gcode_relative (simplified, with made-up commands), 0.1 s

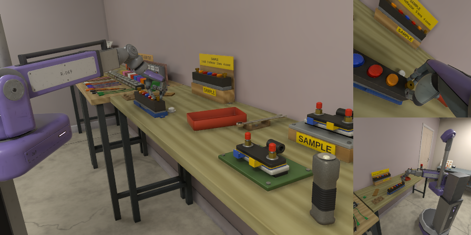R 361 579 92, -1 0 -100, 92 40 -1, 15, tips 15 32 121, 24 63 123, 6 62 123, -8 29 71, -17 30 61. Base. Camera 671 -712 387, -17 94 -29, 99 15 -8

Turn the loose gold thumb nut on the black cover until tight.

G91 G1 X-0.1 Y0.0 Z-0.4 A0.0 B-0.1 C-11.7 S0.4
M100 (thumb) 0.0 -1.3 1.1
M100 (index) 0.4 1.4 0.8
M100 (middle) -0.5 1.8 1.0
M100 (ring) 0.0 -0.3 -1.0
